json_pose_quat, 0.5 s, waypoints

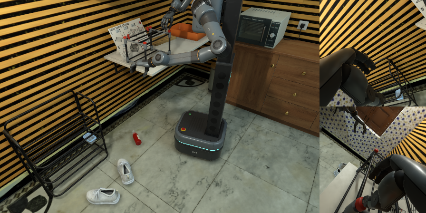R 422 -209 1066, 6 21 -98, 29 93 22, 40, tips 17 18 123, 26 75 125, 6 75 125, -15 75 121. L 398 417 955, 40 -1 -92, -92 1 -40, 60, tips 17 -9 124, 27 -85 125, 6 -85 125, -16 -85 121. Base. Camera -220 1557 1642, 31 -74 -60, -93 -37 -2
{"right": {"position": [0.422, -0.209, 1.066], "rotation": [0.015, 0.147, 0.983, 0.108], "gripper": 0.040, "thumb": [0.017, 0.018, 0.123], "index": [0.026, 0.075, 0.125], "middle": [0.006, 0.075, 0.125], "ring": [-0.015, 0.075, 0.121]}, "left": {"position": [0.398, 0.417, 0.955], "rotation": [0.141, -0.689, 0.695, -0.149], "gripper": 0.060, "thumb": [0.017, -0.009, 0.124], "index": [0.027, -0.085, 0.125], "middle": [0.006, -0.085, 0.125], "ring": [-0.016, -0.085, 0.121]}, "base": [0.000, 0.000, 0.000]}

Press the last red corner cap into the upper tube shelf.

{"right": {"position": [0.419, -0.208, 1.058], "thumb": [0.017, 0.019, 0.123], "index": [0.026, 0.074, 0.125]}, "left": {"position": [0.398, 0.418, 0.955], "thumb": [0.017, -0.008, 0.124], "ring": [-0.016, -0.086, 0.121]}}
